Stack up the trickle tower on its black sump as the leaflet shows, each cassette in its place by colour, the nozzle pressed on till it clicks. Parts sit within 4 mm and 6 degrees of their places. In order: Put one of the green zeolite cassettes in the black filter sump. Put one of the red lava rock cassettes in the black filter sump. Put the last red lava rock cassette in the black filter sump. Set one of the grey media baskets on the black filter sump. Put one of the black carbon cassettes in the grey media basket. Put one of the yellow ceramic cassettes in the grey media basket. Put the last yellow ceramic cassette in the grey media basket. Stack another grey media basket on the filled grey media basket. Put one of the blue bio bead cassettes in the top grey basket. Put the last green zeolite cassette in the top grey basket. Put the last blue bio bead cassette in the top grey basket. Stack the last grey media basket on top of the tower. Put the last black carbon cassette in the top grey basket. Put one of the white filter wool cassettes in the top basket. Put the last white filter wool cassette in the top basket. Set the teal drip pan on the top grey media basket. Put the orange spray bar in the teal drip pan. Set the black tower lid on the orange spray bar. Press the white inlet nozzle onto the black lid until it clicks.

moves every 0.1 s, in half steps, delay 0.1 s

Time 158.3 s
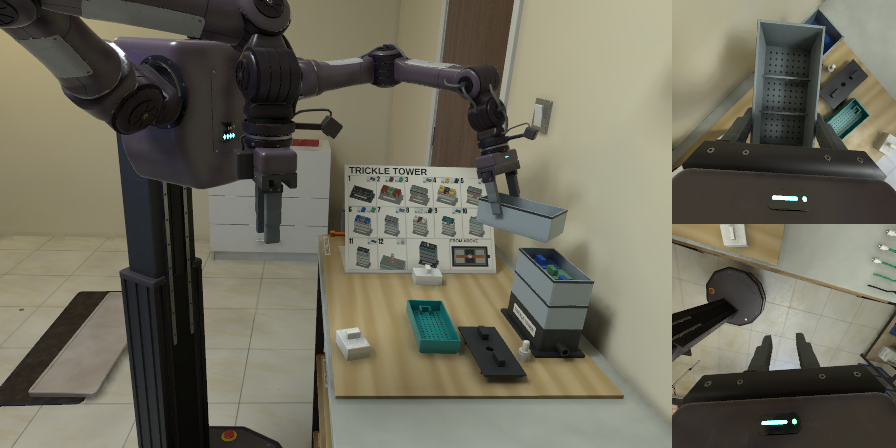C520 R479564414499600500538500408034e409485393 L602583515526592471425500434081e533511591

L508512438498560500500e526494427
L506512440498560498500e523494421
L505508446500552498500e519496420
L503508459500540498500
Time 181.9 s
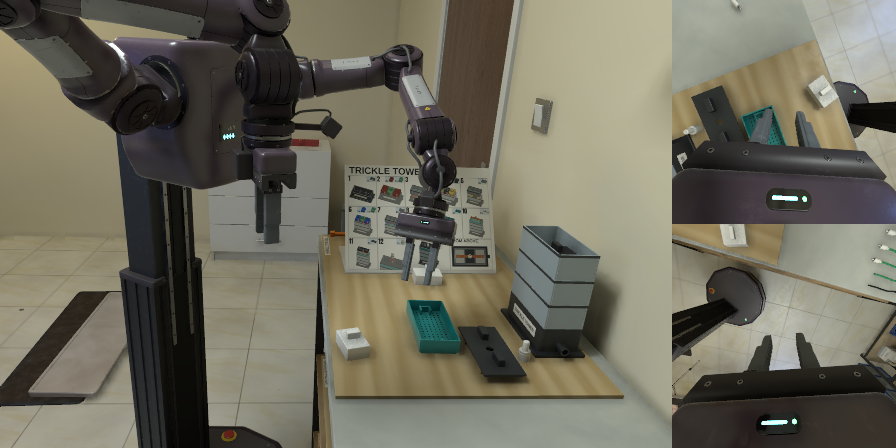C520 R479565414499600500538500408034e409485393 L542608469482591464411500545033e540510562

L423530491500562500500
L423532491500562500500
L428534492500560500500
L436534495500554500500
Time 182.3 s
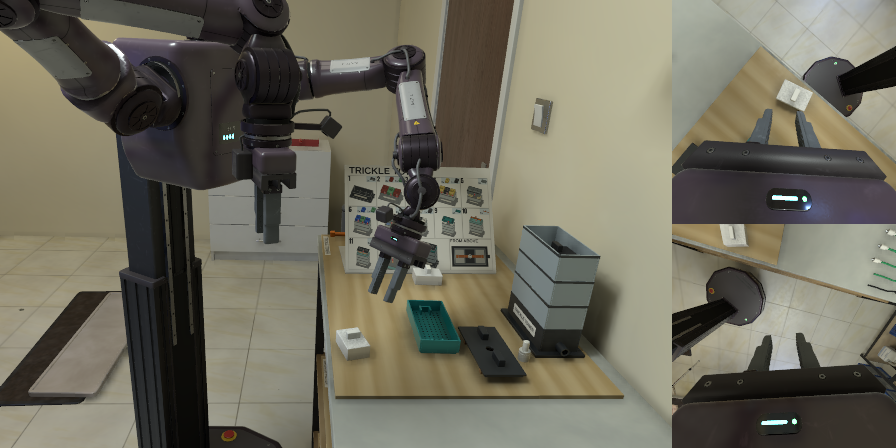C520 R479564414499600500538500408034e409485393 L525615466467591477442500581033e540511550

L449532497498546500500
L463528498498530500500
L480522499500512500500
L490512502500504500500
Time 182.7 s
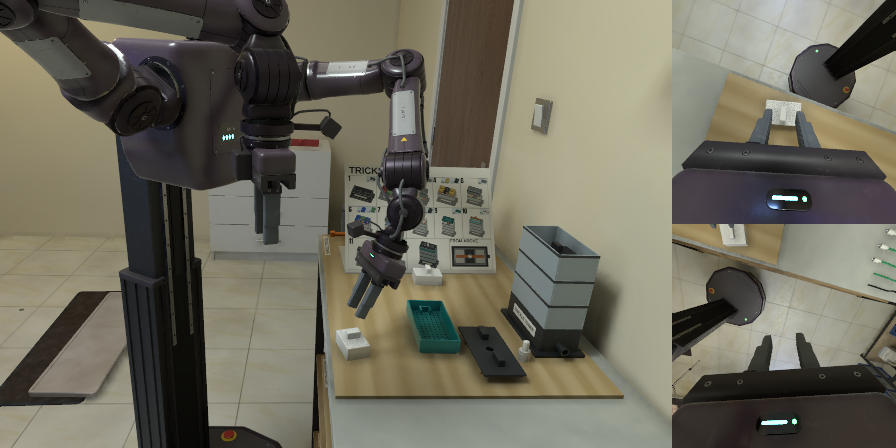C520 R479565414499600500538500408034e409485393 L515622465461591487468500595033e538513538

hold
hold
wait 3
L501498504
L503498504
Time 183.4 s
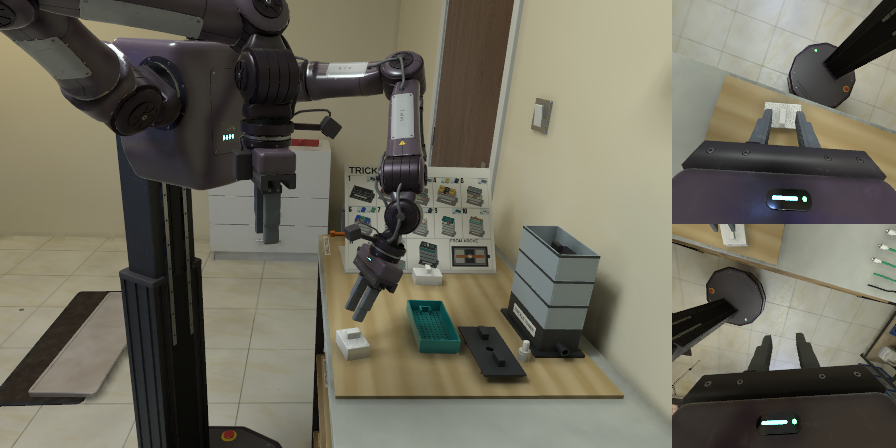C520 R479565414499600500538500408034e409485393 L515624465461591488469500595033e538514536

hold
hold
hold
L500520502
